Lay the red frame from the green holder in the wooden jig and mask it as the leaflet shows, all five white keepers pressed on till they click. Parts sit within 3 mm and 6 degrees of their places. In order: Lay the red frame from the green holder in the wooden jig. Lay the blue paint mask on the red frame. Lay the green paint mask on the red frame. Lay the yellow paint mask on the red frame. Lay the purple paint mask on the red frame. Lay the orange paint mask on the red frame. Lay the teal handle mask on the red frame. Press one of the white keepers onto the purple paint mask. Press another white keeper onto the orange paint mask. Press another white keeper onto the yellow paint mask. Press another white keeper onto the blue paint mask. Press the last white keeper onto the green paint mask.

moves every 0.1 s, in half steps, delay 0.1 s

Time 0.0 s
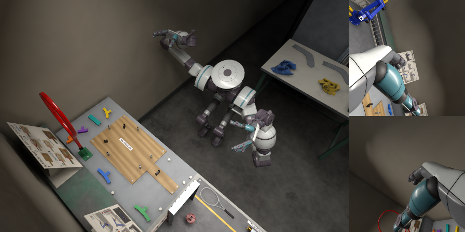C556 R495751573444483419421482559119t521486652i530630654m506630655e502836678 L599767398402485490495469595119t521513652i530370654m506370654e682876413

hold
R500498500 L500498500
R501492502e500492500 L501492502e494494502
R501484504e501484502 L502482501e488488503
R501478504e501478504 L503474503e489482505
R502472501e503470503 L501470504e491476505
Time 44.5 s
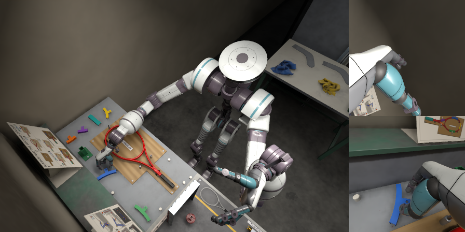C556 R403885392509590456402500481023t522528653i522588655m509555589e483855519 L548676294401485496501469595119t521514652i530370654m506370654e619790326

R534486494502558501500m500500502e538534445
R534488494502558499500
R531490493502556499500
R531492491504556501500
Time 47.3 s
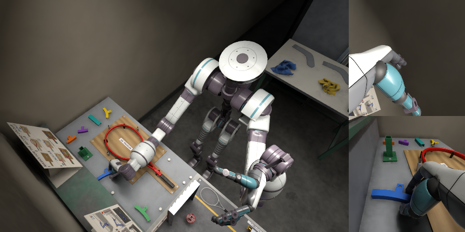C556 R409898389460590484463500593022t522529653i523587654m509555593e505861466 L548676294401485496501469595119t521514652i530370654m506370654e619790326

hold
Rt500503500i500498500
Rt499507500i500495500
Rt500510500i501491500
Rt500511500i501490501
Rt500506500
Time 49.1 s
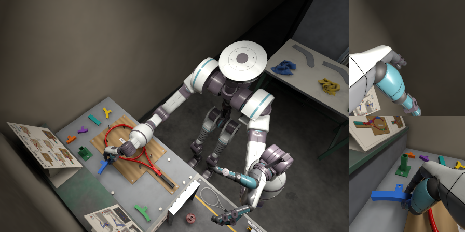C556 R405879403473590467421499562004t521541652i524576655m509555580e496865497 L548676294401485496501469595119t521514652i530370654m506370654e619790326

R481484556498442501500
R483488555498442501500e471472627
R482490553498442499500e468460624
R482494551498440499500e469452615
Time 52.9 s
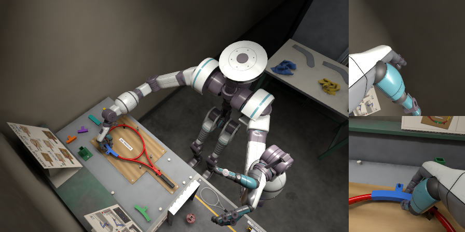C556 R399890433530588464422500437007t522539653i524579655m509556578e479841554 L548676294401485496501469595119t521514652i530370654m506370654e619790326

R504448491t500492500i499507500m500499504
R519434465499498498500t500491500i499508500m500500507
R538438437499496498500m500500507
R552452416498496499500t500496501m500500508
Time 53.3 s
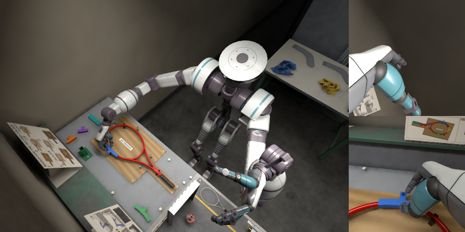C556 R402878428530588464423500436019t521532653i523586655m509555584e477838554 L548676294401485496501469595119t521514652i530370654m506370654e619790326

R557466408498494499500m500500506
R559476403498494499500m500499505
R559480402498494499500m499500502
R561488403498492499500m499500502
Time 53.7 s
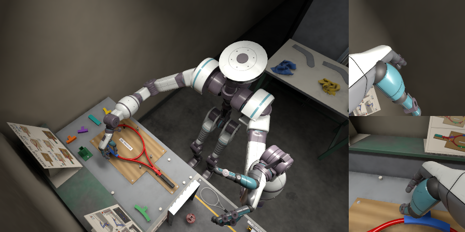C556 R414872407533587464426500433022t521529654i522587655m509555591e475841543 L548676294401485496501469595119t521514652i530370654m506370654e619790326

R561492403498492499500
R561498401497494497500m500500501
R561502401497494497500
R561506403498494499500
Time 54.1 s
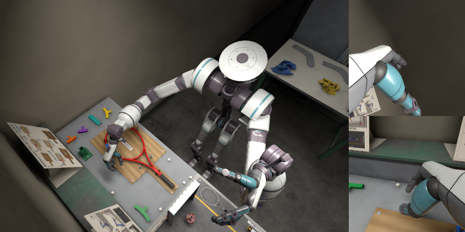C556 R427870386536586464429500429022t521529654i523588655m508555592e475846527 L548676294401485496501469595119t521514652i530370654m506370654e619790326

R561508403498494499500
R561512403498492499500
R561518403498492499500
R559522403498492499500
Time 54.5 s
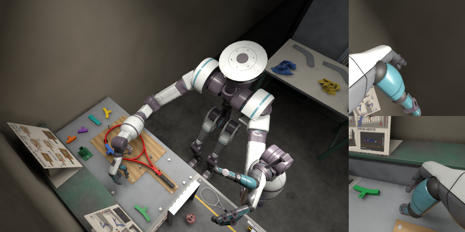C556 R440873365540585465433500425022t521529654i523588655m508555592e478850509 L548676294401485496501469595119t521514652i530370654m506370654e619790326

R558528406498492499500
R557536410498492499500
R553544418498492499500
R542546436498494499500
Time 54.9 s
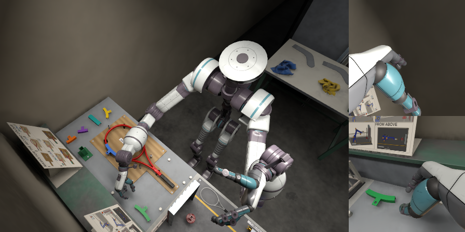C556 R450878347543584466438501422022t521529654i523588655m508555592e483852491 L548676294401485496501469595119t521514652i530370654m506370654e619790326

R527540457498496499500
R513524480
R505508494
hold
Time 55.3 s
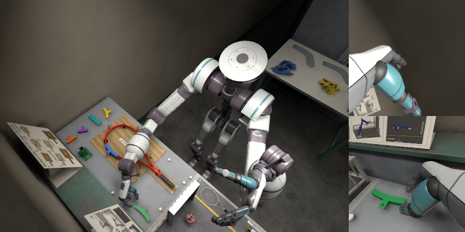C556 R457886336545583467441500419022t521529654i523588655m508555592e487854482 L548676294401485496501469595119t521514652i530370654m506370654e619790326

hold
R515514487
R529528473
R542538465
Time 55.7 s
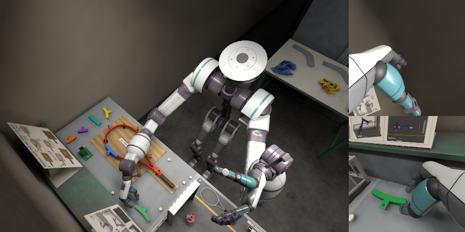C556 R459888334545583467441500420022t521529654i523588655m508555592e488854481 L548676294401485496501469595119t521514652i530370654m506370654e619790326

R540536465
R528534475
R512530490
R504520499
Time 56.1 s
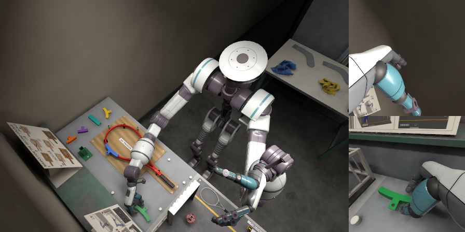C556 R466896328545583467441500420022t521529654i523588655m508555592e493856475 L548676294401485496501469595119t521514652i530370654m506370654e619790326

R504512499
hold
hold
hold
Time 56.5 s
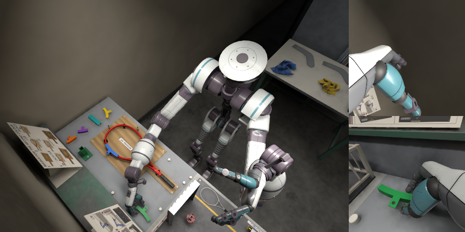C556 R466898328545583467441500420022t521529654i523588655m508555592e494857475 L548676294401485496501469595119t521514652i530370654m506370654e619790326

hold
R498502501t500503500i500498500
Rt500507500i500495500
Rt500510499i501492500
Rt499511499i501490500
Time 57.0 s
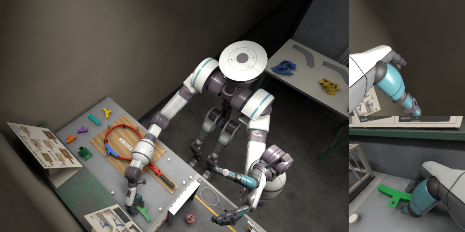C556 R466898328545583467440500420019t522531654i523586655m508555592e494857475 L548676294401485496501469595119t521514652i530370654m506370654e619790326

Rt499505500i501490500
Rt499503500i500495500
Rt499500499i500498499
Rt500506498i501494498m500500498
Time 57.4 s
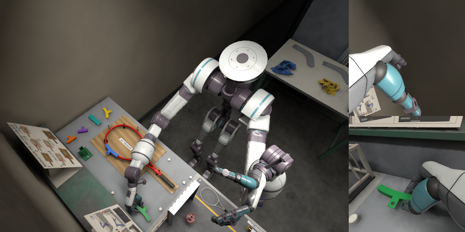C556 R466898328545583467440500420006t522539654i523577655m508555592e494857475 L548676294401485496501469595119t521514652i530370654m506370654e619790326

R500496500t500507498i501493498m500499496
R499470502t500505499i501495499
R497440511t501506499m500500496e478490517
R490422536i501494498m500500496
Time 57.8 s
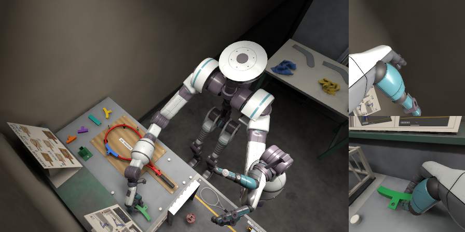C556 R466894328545583467440500420005t522539653i524576655m508554589e494857475 L548676294401485496501469595119t521514652i530370654m506370654e619790326

R484424567m500500496
R478434590t501507498i501493498m500500496
R477448600499498498500t501509498i501492498m500500496
R477462607t501511497i501490497m500500496
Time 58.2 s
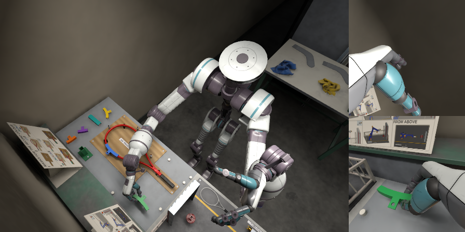C556 R463880341544583466440499420005t522540653i524576655m508554584e487856488 L548676294401485496501469595119t521514652i530370654m506370654e619790326

R476470611t501512497i501489497m500500496
R475474614t501513496i502487496m500501497
R475480614
R475484614m500501499
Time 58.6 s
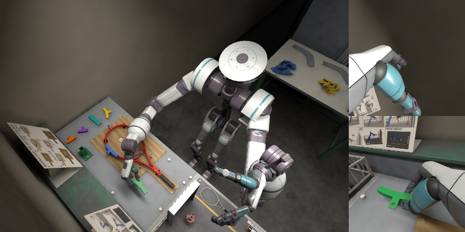C556 R458872367544583466440499420004t522541653i524576655m509555579e483855510 L548676294401485496501469595119t521514652i530370654m506370654e619790326

R476488616
R476490616
R476494616
R476496616
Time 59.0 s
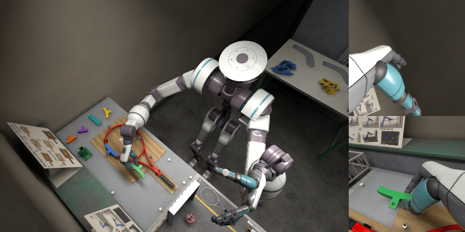C556 R454869392544583466441499420005t521541653i524576655m509556578e481851534 L548676294401485496501469595119t521514652i530370654m506370654e619790326

R476500616501498498500
R474502616
R474502618
R476506617499498498500
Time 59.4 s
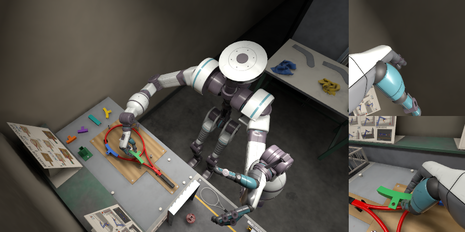C556 R449869417545583467441500419005t521541653i524576655m509556578e483843558 L548676294401485496501469595119t521514652i530370654m506370654e619790326

R476508617
R476512616
R476512616502498499500t503512497
R476518616
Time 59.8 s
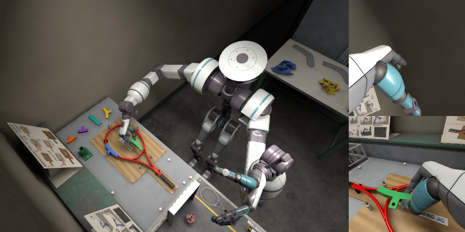C556 R445870442545583467442499419005t521541653i524576655m509556578e488832579 L548676294401485496501469595119t521514652i530370654m506370654e619790326

R476522616
R477528613
R479530606
R484532588501498498500
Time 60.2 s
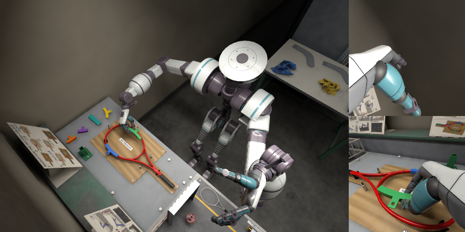C556 R440875466545583467442499419005t522541653i524576655m509556578e498826593 L548676294401485496501469595119t521514652i530370654m506370654e619790326

R488530564
R491520534
hold
Rt502510497i502489497
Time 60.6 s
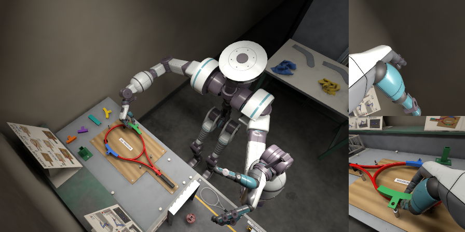C556 R438880477546583467443500418005t522541653i524576655m509556578e506828598 L548676294401485496501469595119t521514652i530370654m506370654e619790326

Rt501506498i501494498
R501502502t501504499i501495499
R499508502498500499500m500500501
R499516502497502497500
